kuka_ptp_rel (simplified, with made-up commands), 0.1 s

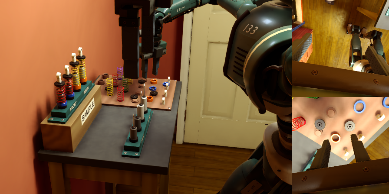R joints 115 62 -123 115 -87 75 -92, 417 -295 100, 5 -4 -100, -62 -79 0, 42. L joints 1 121 31 104 130 -108 29, 316 366 388, 0 0 -100, 0 -100 0, 110. Torso joints 405. Base. Camera 218 835 547, 17 -89 -43, -98 -19 1

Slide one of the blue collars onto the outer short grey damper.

R: PTP_REL {A1 -1.10, A2 1.95, A3 -0.50, A4 -1.39, A5 -0.70, A6 -0.66, A7 -2.95}
L: PTP_REL {A1 0.01, A2 -0.06, A3 -0.03, A4 -0.01, A5 -0.04, A6 -0.02, A7 -0.03}
